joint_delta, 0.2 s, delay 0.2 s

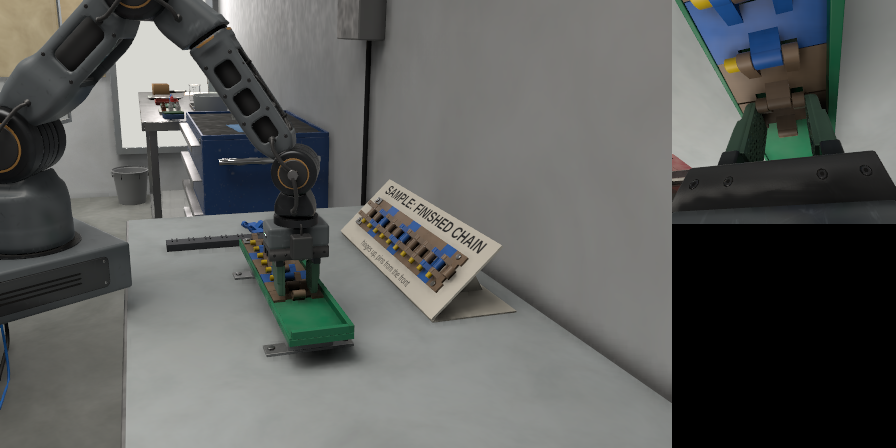R joints 50 37 109 0 34 71, 341 -330 70, 0 0 -100, 87 -50 0, 41. Torso joints 584. Base. Camera -303 -1019 459, 70 65 -29, 69 -73 2

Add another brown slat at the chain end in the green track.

R499502499499501502511 B500500500
